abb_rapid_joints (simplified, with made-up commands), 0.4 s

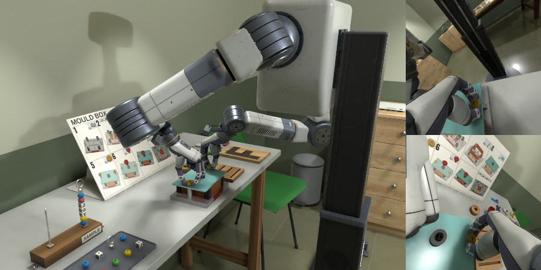R joints -7 16 -42 121 -27 -89 64, 371 -108 79, 1 0 -100, 92 -39 0, 18, tips 17 29 124, 24 62 125, 7 63 126, -10 43 56, -22 42 51. L joints 55 26 -88 89 96 -79 -97, 365 47 78, 0 0 -100, 91 42 0, 19, tips 15 -30 124, 24 -63 126, 6 -63 126, -10 -42 56, -22 -42 51. Torso joints 858. Base. Camera -198 970 574, 46 -83 -30, -87 -49 1
T_ROB_R: MoveAbsJ [-6.9,15.8,-41.6,121.0,-26.8,-89.3,63.9], v10, fine, tool0;
T_ROB_R: g_MoveTo 17.8;
T_ROB_R: Set_thumb [17.0,29.5,124.3];
T_ROB_R: Set_index [24.1,61.7,125.5];
T_ROB_R: Set_middle [6.6,62.9,125.5];
T_ROB_R: Set_ring [-9.8,43.2,55.7];
T_ROB_R: Set_little [-21.7,41.9,51.1];
T_ROB_L: MoveAbsJ [54.5,25.6,-87.8,88.9,95.8,-78.9,-97.3], v10, fine, tool0;
T_ROB_L: g_MoveTo 18.7;
T_ROB_L: Set_thumb [14.9,-29.7,124.3];
T_ROB_L: Set_index [24.2,-63.3,125.7];
T_ROB_L: Set_middle [6.0,-63.4,125.6];
T_ROB_L: Set_ring [-9.9,-42.5,56.0];
T_ROB_L: Set_little [-21.7,-41.7,51.1];
Set_torso [858.3];
Set_base [0.0,0.0,0.0];

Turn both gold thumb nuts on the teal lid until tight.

T_ROB_R: MoveAbsJ [2.7,39.6,-47.2,124.1,9.2,-61.6,31.7], v300, fine, tool0;
T_ROB_R: g_MoveTo 30.7;
T_ROB_R: Set_thumb [15.8,24.2,124.3];
T_ROB_R: Set_index [23.3,70.6,125.6];
T_ROB_R: Set_middle [6.6,67.9,125.5];
T_ROB_R: Set_ring [-9.8,41.2,59.7];
T_ROB_R: Set_little [-21.7,40.9,54.2];
T_ROB_L: MoveAbsJ [46.4,39.3,-83.2,104.7,79.7,-51.4,-49.8], v200, fine, tool0;
T_ROB_L: g_MoveTo 28.1;
T_ROB_L: Set_thumb [14.9,-24.7,124.3];
T_ROB_L: Set_index [23.2,-68.3,125.8];
T_ROB_L: Set_middle [6.0,-67.4,125.6];
T_ROB_L: Set_ring [-10.0,-42.7,55.7];
T_ROB_L: Set_little [-21.4,-41.7,51.0];
Set_base [0.1,-0.1,0.0];
